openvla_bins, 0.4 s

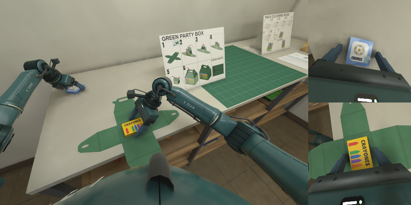R -81 97 498, -53 74 40, -41 -64 65, 78. L -463 -89 684, 6 25 97, 99 9 -9, 100. Base. Head 2 45. Camera 1300, 0 -71 -71

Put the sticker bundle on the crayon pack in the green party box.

136 109 104 128 134 135 191 128 127 128 128 128 128 131 128 128 128 128 128
